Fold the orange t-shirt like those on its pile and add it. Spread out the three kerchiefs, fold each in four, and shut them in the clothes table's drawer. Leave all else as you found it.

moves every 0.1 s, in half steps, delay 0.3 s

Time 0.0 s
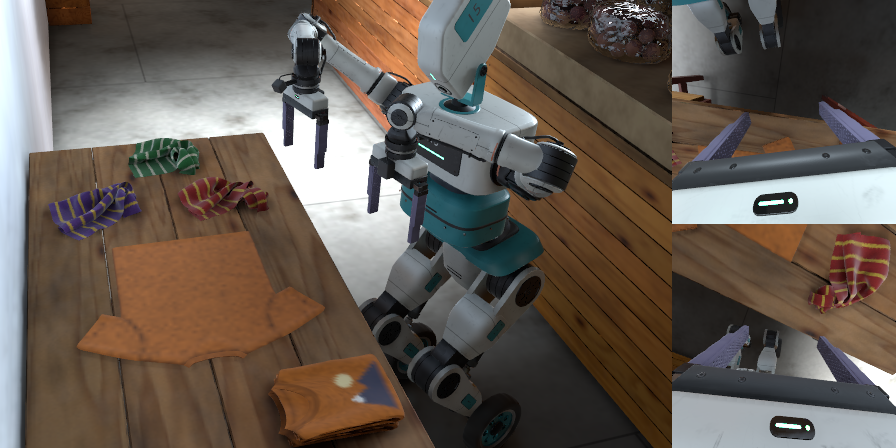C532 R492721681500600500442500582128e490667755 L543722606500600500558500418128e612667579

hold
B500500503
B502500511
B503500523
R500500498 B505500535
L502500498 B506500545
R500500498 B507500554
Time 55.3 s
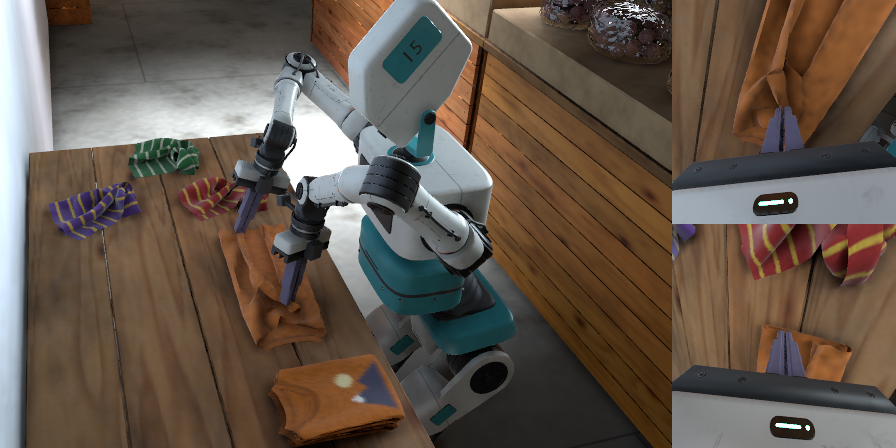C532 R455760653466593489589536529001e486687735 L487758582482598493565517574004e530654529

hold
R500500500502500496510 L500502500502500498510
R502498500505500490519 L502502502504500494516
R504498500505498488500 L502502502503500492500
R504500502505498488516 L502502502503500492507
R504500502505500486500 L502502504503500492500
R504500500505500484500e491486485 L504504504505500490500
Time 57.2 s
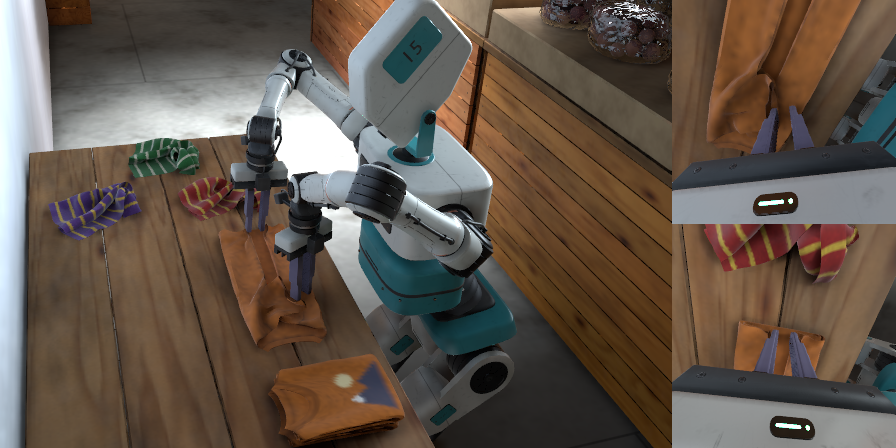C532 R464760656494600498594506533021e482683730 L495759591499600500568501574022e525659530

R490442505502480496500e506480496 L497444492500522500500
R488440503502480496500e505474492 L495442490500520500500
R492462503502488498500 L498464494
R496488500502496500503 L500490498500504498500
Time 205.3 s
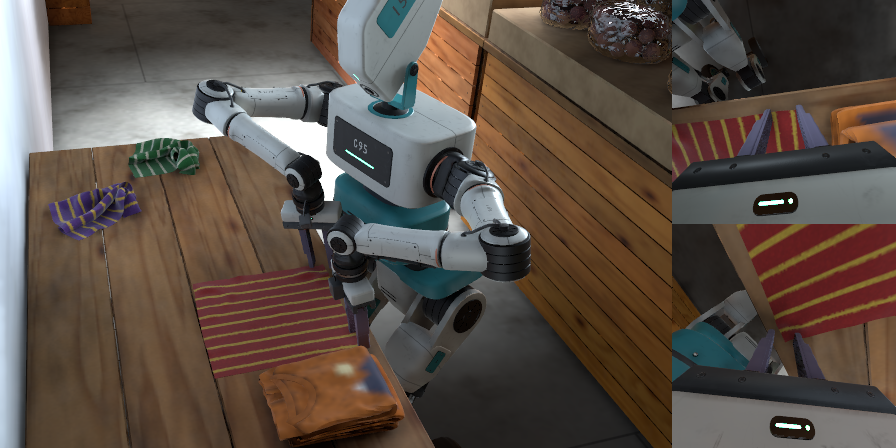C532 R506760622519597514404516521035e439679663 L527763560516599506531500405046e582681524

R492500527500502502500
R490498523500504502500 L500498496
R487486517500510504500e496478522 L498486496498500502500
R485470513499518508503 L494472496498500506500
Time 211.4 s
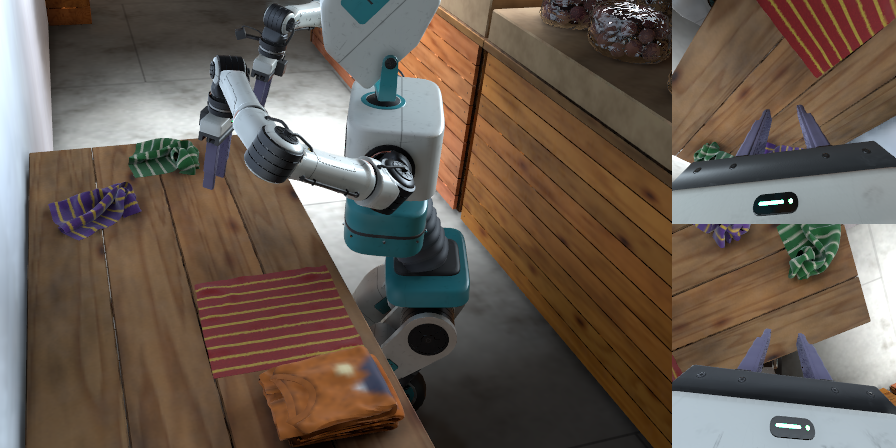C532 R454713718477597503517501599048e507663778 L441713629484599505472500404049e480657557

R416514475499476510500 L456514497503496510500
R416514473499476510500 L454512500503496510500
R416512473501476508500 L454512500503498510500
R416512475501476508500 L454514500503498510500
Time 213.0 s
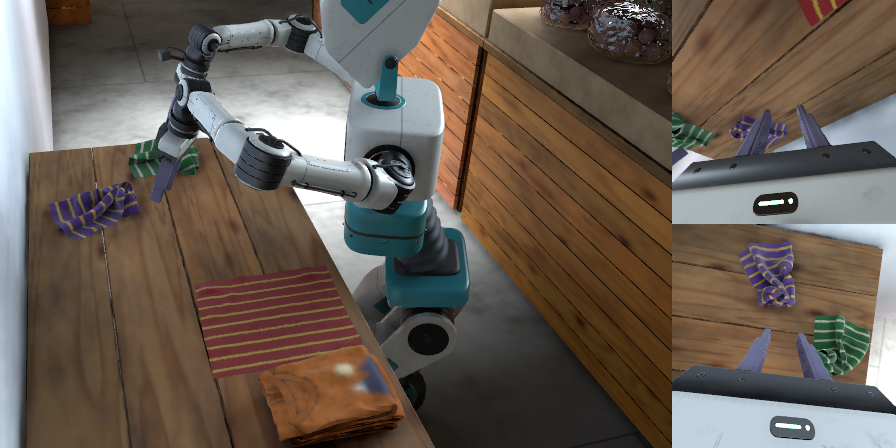C532 R405722702465593489469500595048e484669759 L413722628467594507480500402049e476663560

R507502513500496500500 L416536531503510510500
R507500511500496500508 L420534528503510512500
R507500509500496500500 L426534528503510512500
R505500510500496500507 L430536528503510510497
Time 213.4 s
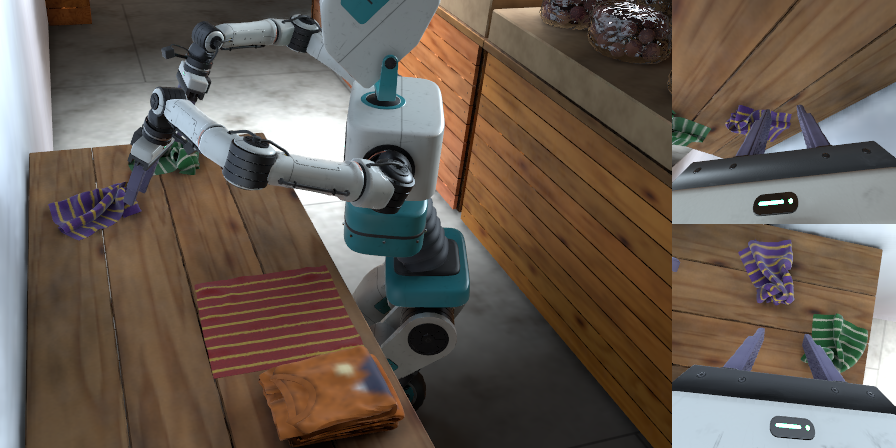C532 R407722705464593487466500594072e487670763 L393729635463592512472501404049e467670572

R503500508500494500500 L436536527503510510497
R502500506500496500503 L442536527503510510500
R502500502500498500500 L448536524503508510500
R500500500500498500500 L454538522503506510500
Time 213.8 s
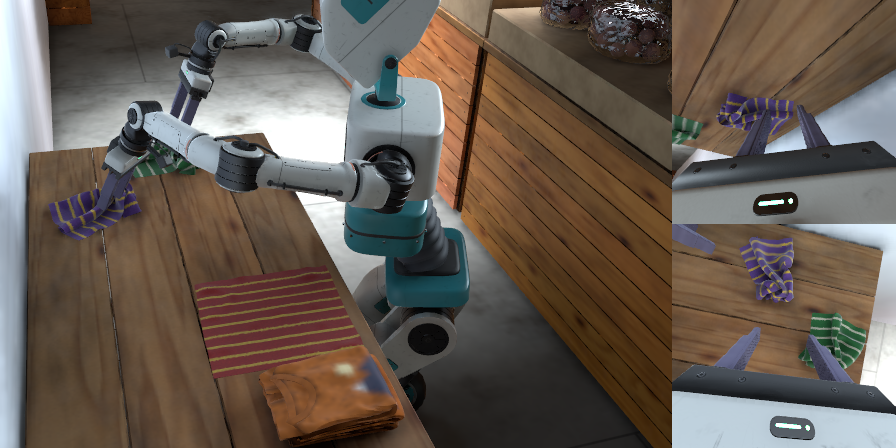C532 R408721708465592486463500593087e489671765 L377737641458589516465500407049e462678582

L459538519503506508500
L463538517502504506500
L467538517502504506500
L473536516502502506500
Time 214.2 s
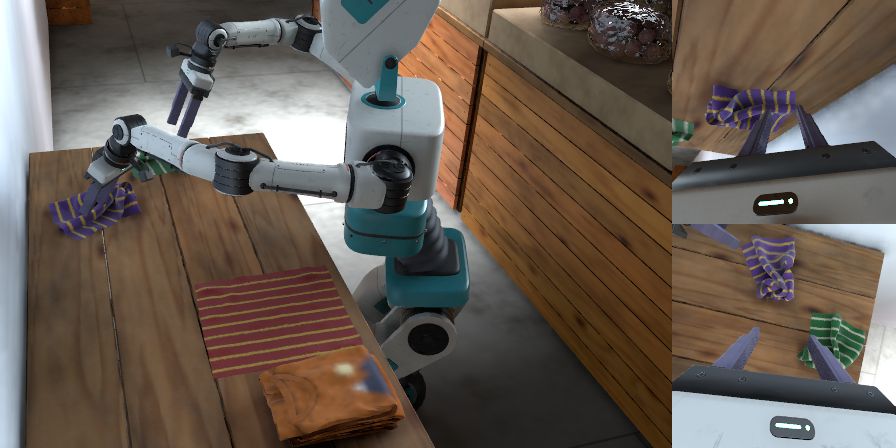C532 R408722708465592485461500592090e489671766 L366746646454586520459500409046e460686591

L485524509502502504500
hold
hold
hold
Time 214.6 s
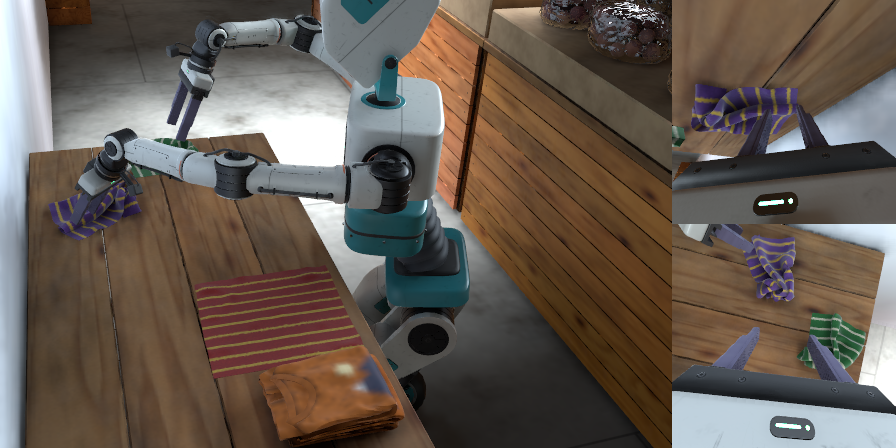C532 R408722708465592485461500592090e489671766 L360753649452585523457500410046e459691598

L500508500500496500500
L500516500
L502520502500496500500
L502518500498494500500
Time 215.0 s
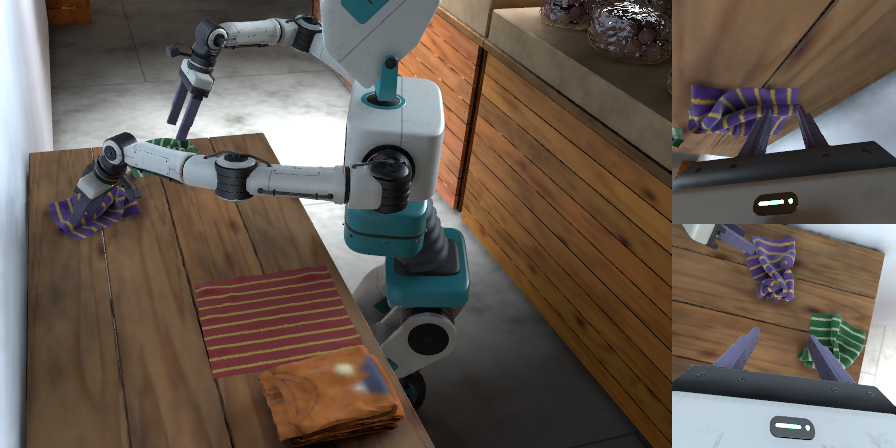C532 R408722708465592485461500592090e489671766 L360754650451584524456500410046e459693599

L502518500498494500500
L502518502500496498500
L502518500500496498500
L502516500500496500500
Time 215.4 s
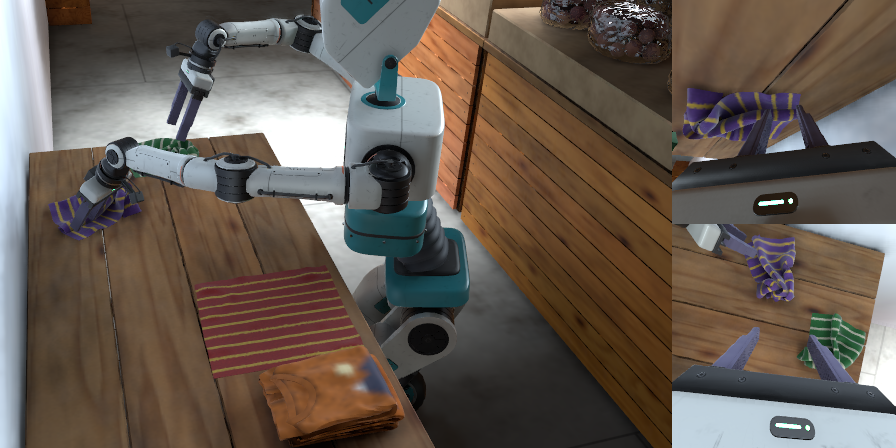C532 R408722708465592485461500592090e489671766 L360758650450584521460499408046e459694600

L502510500500496500500
L500504500
hold
hold
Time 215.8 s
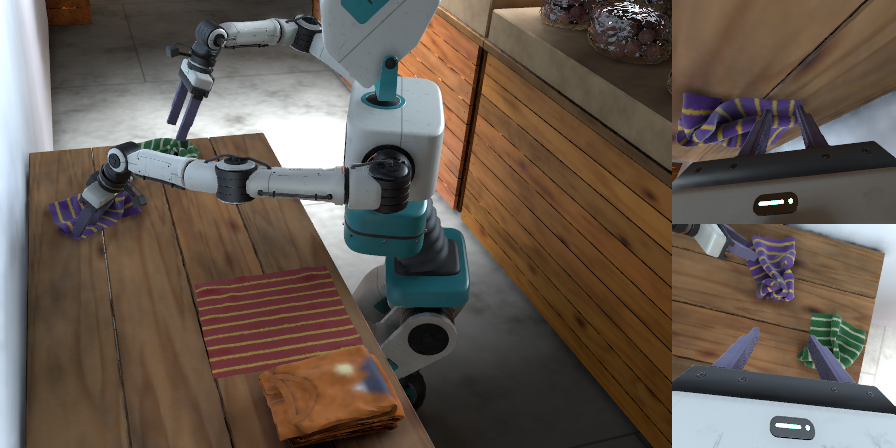C532 R408722708465592485461500592090e489671766 L360762650450584520463500407046e459695600

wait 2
L500504500
L500506500
L500508500
L500508500
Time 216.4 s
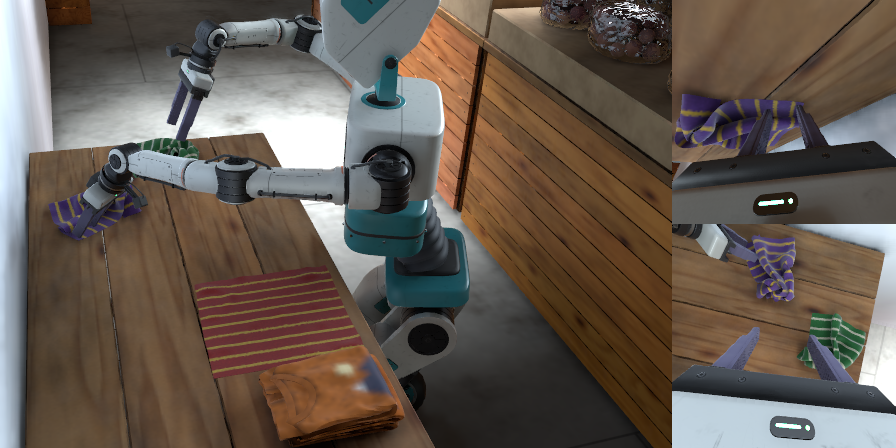C532 R408722708465592485461500592090e489671766 L360762650450585519464500407046e459696601

L500510498
L500510500500500500495
hold
hold
L502508500
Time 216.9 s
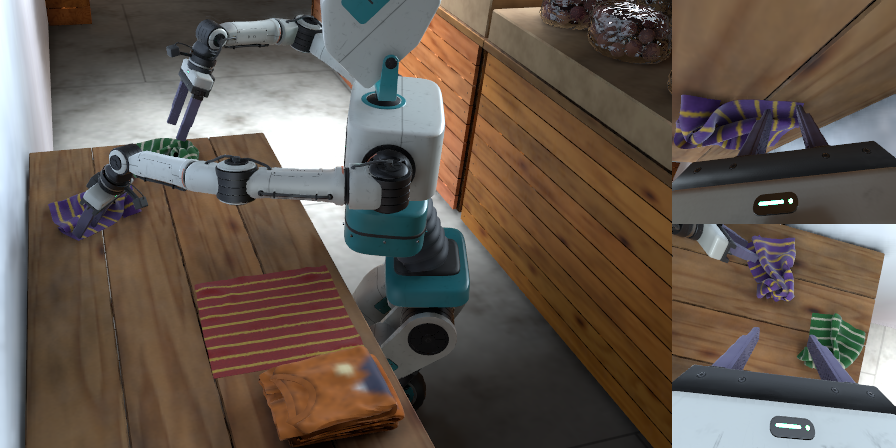C532 R408721708465592485461500592090e489671766 L360762650450584520464500407046e459696600

hold
hold
L502508498500500498495
hold
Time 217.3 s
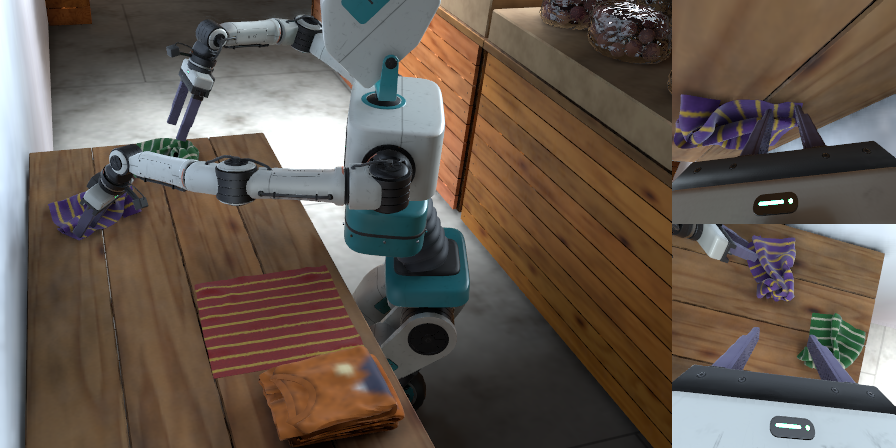C532 R408722708465592485461500592090e489671766 L360762650449584520464500407041e459696600

hold
hold
L502510500498500498496
hold
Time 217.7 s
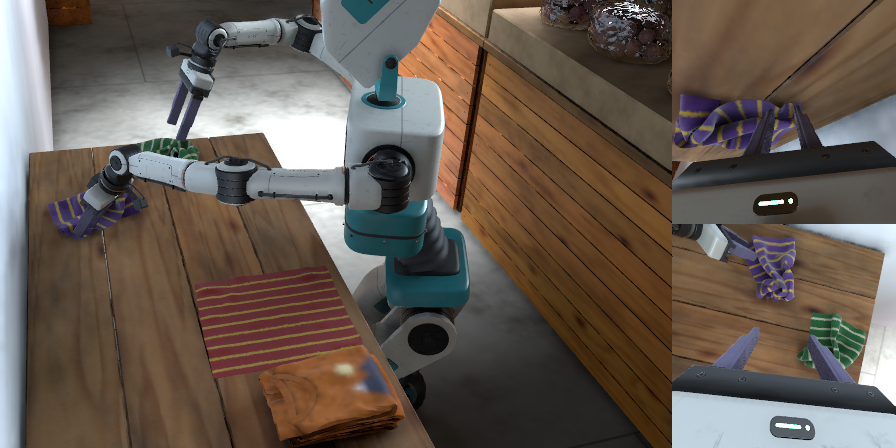C532 R408722708465592485461500592090e489671766 L360762650450584520464500407036e459696600

hold
L502510500
L502510500500500498495
hold
hold
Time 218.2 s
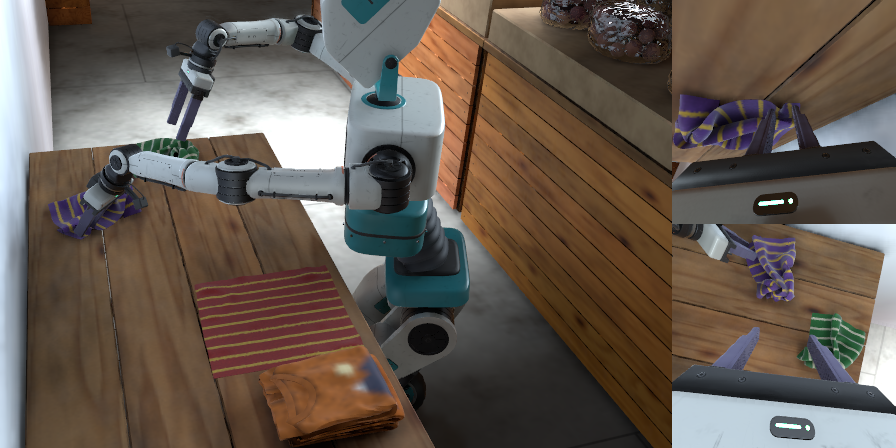C532 R408721708465592485461500592090e489671766 L360762650450584519464500407032e459696601

hold
L502510500500500498495
hold
L502512500
hold
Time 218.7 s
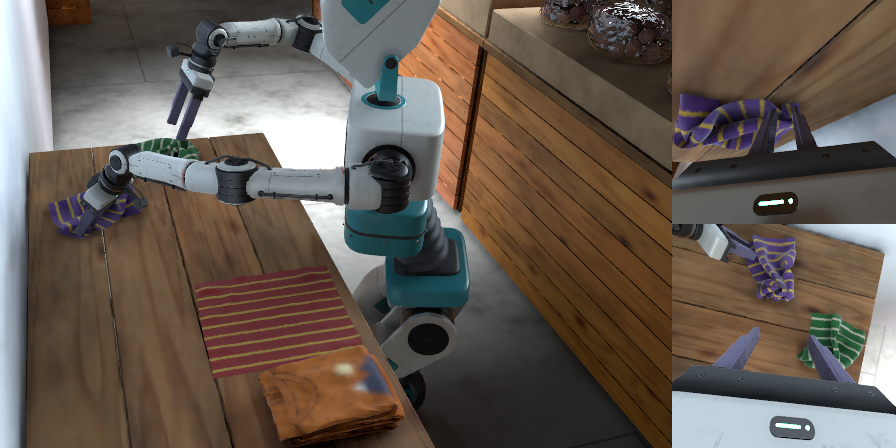C532 R408721708465592485461500592090e489671766 L360762650450584519464500407022e459696601

L502510500498502498495
hold
L502512500500500498500
hold
L502512500500500498495
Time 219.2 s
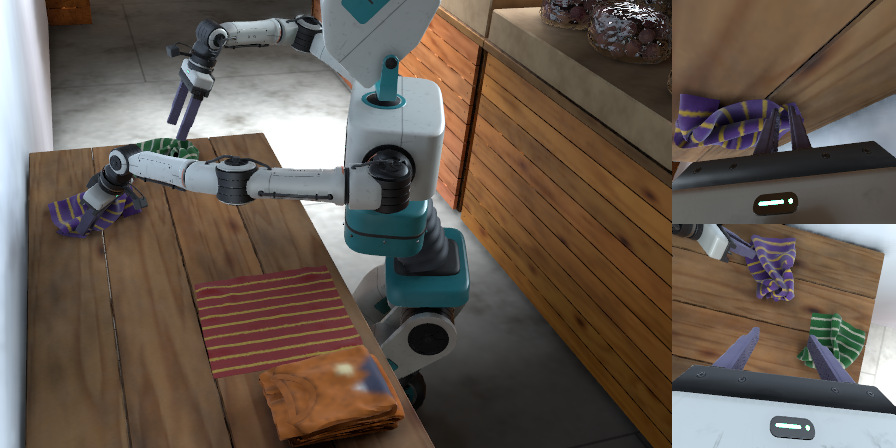C532 R408721708465592485461500592090e489671766 L360762650450584519463499407017e459696601

hold
L502510498
hold
L502510498500500498496
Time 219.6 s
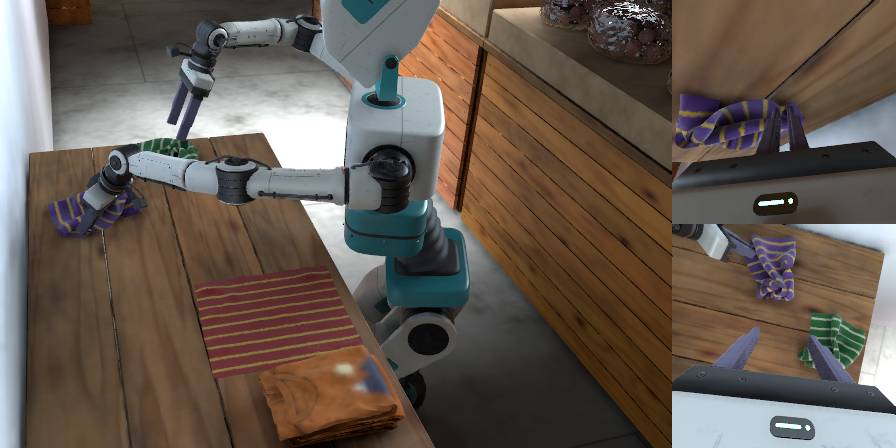C532 R408721708465592485461500592090e489671766 L360762650450584520463500407013e459696601

hold
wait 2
L502510498498500498495
hold
hold
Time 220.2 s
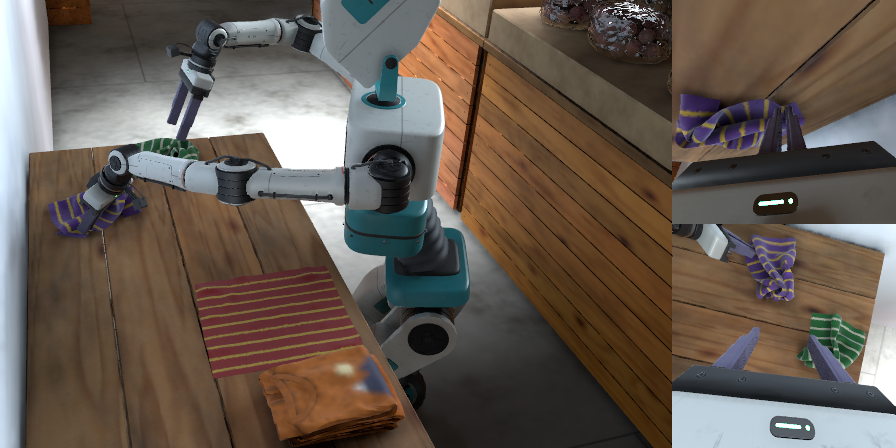C532 R408721708465592485461500592090e489671766 L360762650450584520463500407008e459696601

hold
hold
hold
L502508498
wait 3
L502510498
hold
hold
L509478489500496496500
L517450483498494494500
R500500500502500498500 L519434480498496494500
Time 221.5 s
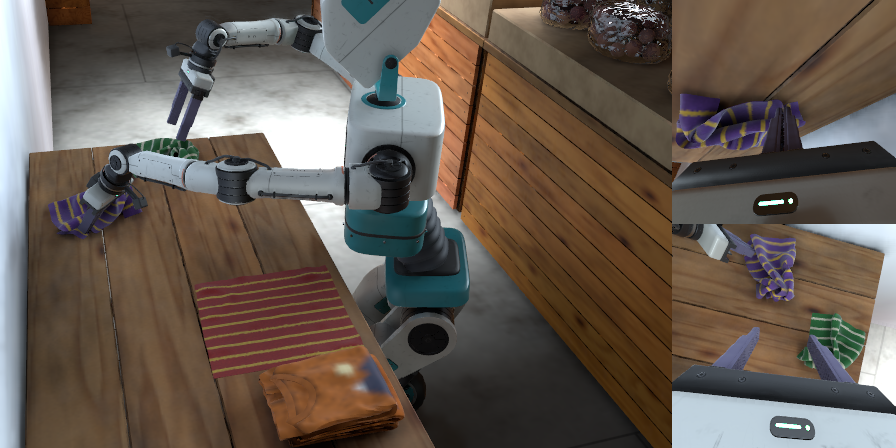C532 R408721708465592485461500592090e489671766 L360762650450584520463500407002e459696601

R502500500 L523442480500496494500
L524452476500494494500
R502500498500502498503 L530456474497494492500
R504498498502504496500 L538458473497494492500
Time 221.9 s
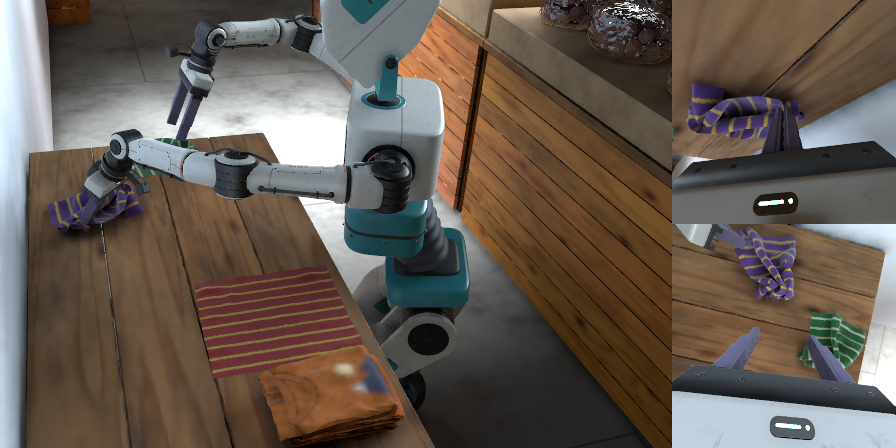C532 R408722708466593485461500592090e488671765 L364751646453586517467500406002e459688594

R504496498502504498505e500488494 L544462470497492492500
R504496500502504498500 L549464466497492490500
R506496500502504496500 L554464468499492490500
R506496498502504496500 L556468470499492492500
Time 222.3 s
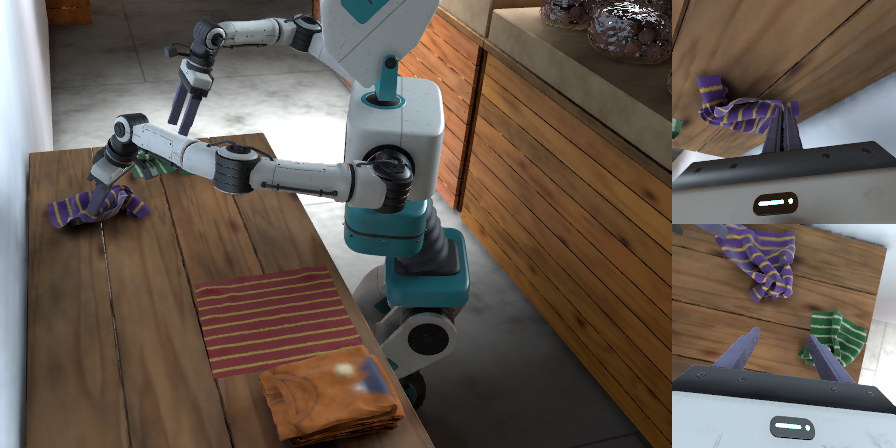C532 R409721707467594487463500593095e488670764 L372741640456589513472500404002e461680585

R506496496500504498504 L558472469497492492500
R506496496500504498500 L560474471497492490500
R506494498502504498500 L560476475497492490500
R506494496502504496500 L560480477499492490500
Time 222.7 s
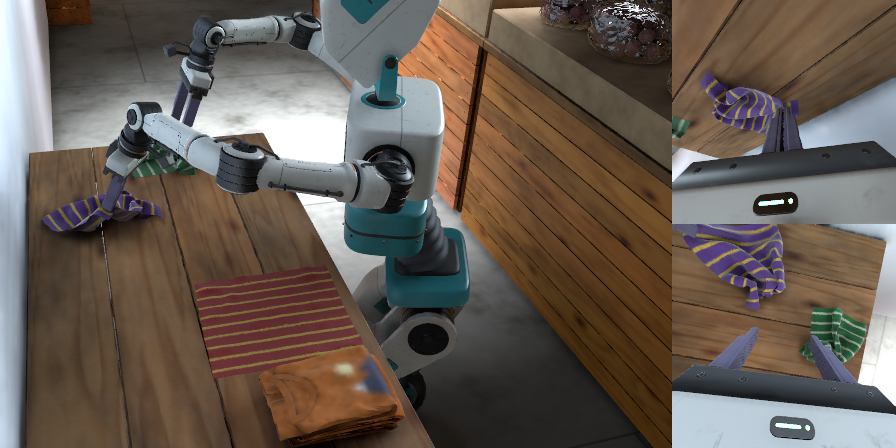C532 R410720707469594489465500594099e487669763 L385734633460591509478500403002e465674574

R506496496502504496503 L559482479499492490500
R504496496502504496500 L559486485499492490500
R506496496502504496500 L559488489499490490500
R506496496502504496500 L562490493499490488500e515480487
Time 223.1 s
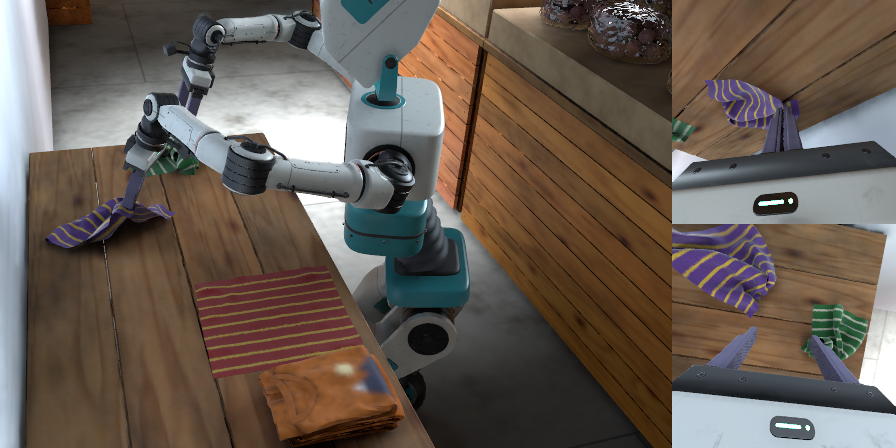C532 R411719706471595490468500595102e487667761 L398729628466594506484500401002e469670566

R506496496500504496503 L564488495499490488500
R506496496500504496500 L566488499499490488500
R506496494502504496500 L568490501499490488500
R505498492502504496500 L570492502499490490500
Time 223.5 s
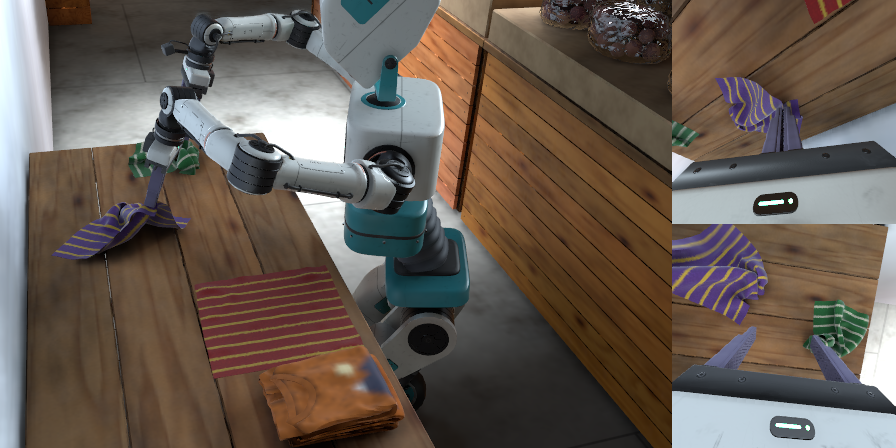C532 R412718705474596492471500596105e486666759 L411727626472596503491501400002e473666562

R508498493502504496504 L571494504499490490500
R508496493502504496500 L571494506499490488500
R507496491502504494500 L571496508499490488500
R507496491502504494500 L569498509499490488500e508484499
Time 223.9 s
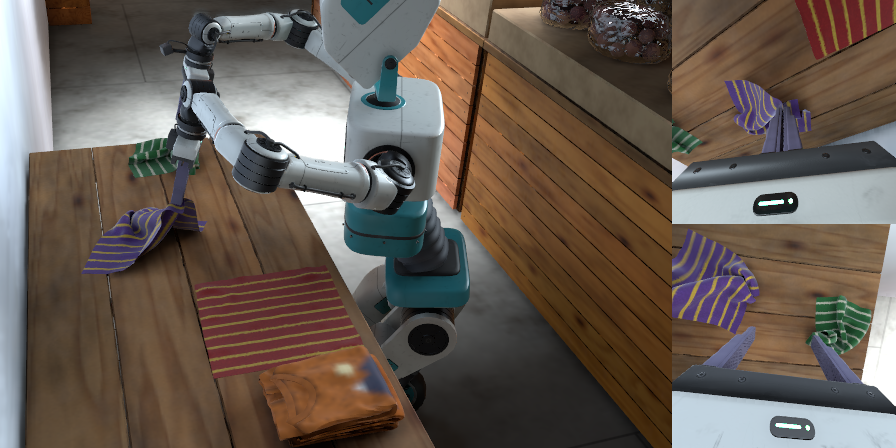C532 R414718704477597494474500597109e485665757 L426725627479598501499501400002e475664560

R508494493502504496505 L567498509499490488500
R507494491502506496500 L565500511501492488500
R509494489502506494503 L565500513501494488500
R511494489500506494500 L565500513501494488500
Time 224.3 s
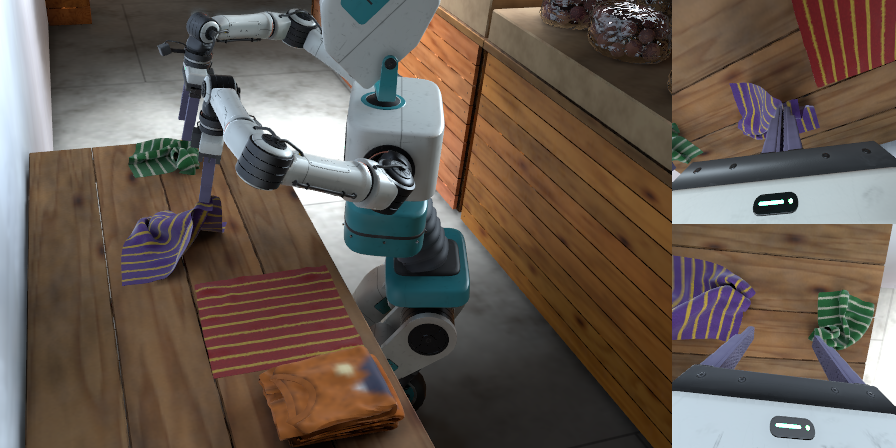C532 R415717702480598495477500597114e484664755 L440724628486599499506500400002e477662559

R511492489500508496503 L567500515501492488500
R511492489502508496500 L568500517501492488500e502488506
R511494489502506494500 L561500515501494490500e503486508
L537500509
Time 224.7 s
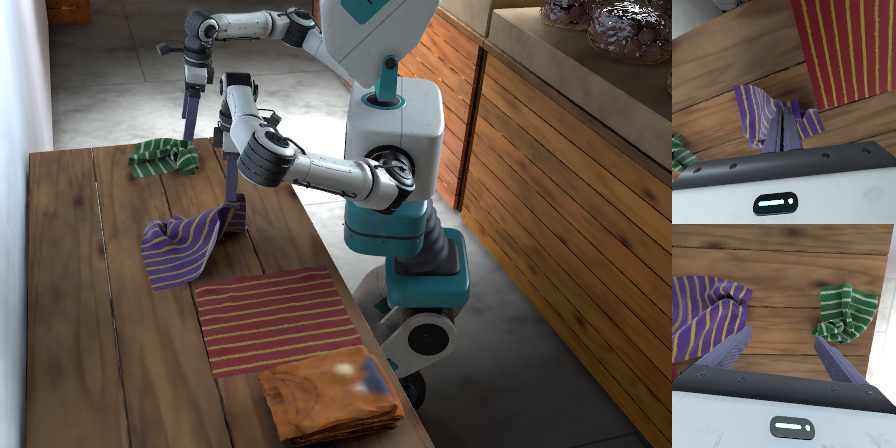C532 R417715700484599497482500598120e483663752 L454724631494600499511500401002e477660559

R502500498 L512500505
L500500502500500498500
hold
hold
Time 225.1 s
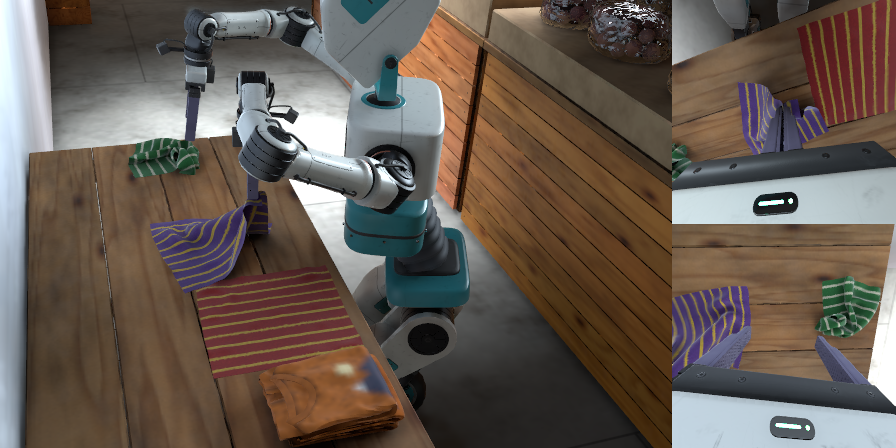C532 R419714698486599498485500599120e482662750 L465724634499600500515500401002e478658560

hold
hold
R533518481500502498480 L502500496
R567538463502502494460 L505500492
R579546456501502492500e505502510 L507500491
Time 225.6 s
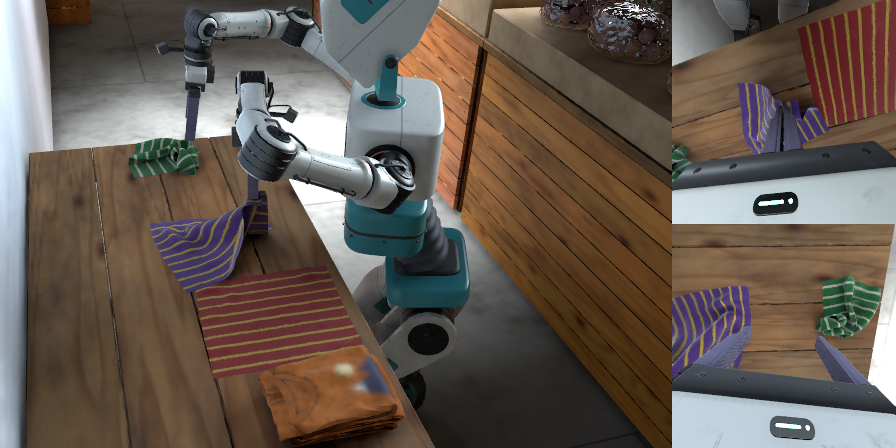C532 R419714698486599498485500599120e482662750 L465724634500600500515500401002e478658560

R575544456499502492460 L507502489
R571544458499502492464 L507502489
R567544459499502492462 L507502487
R563544461501502492500 L509502487
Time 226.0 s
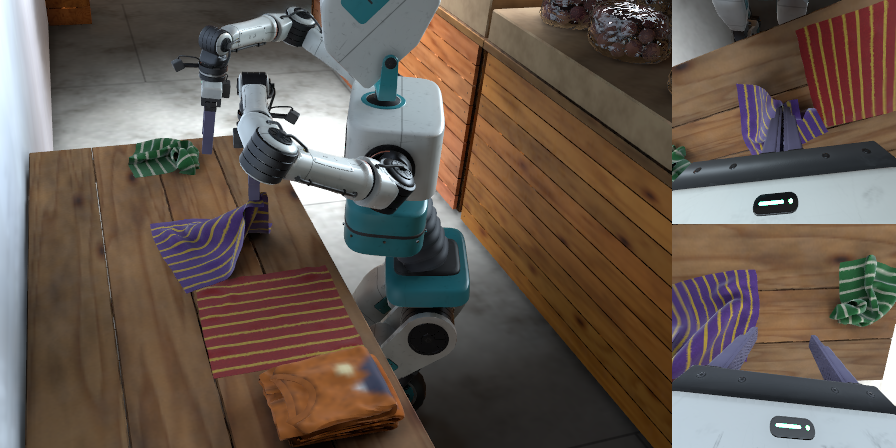C532 R435723690491600499487500599078e483662752 L466724632500600500515500401002e479658558

R559544461501502492480 L509504487
R555546462499502492500 L509504487
R551546462499500492494e486508479 L509504485502500500500
R547546460 L509504483504498500500
